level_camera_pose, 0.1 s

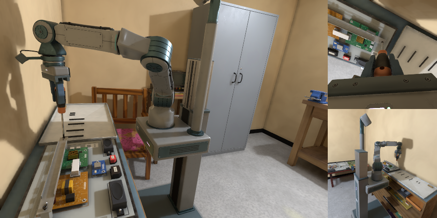R -367 193 631, 3 100 2, -78 1 62, 31. Base. Camera 417, 3 30 95, 100 -9 0
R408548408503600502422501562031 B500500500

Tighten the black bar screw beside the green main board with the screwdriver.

R408549408504600502463500593022
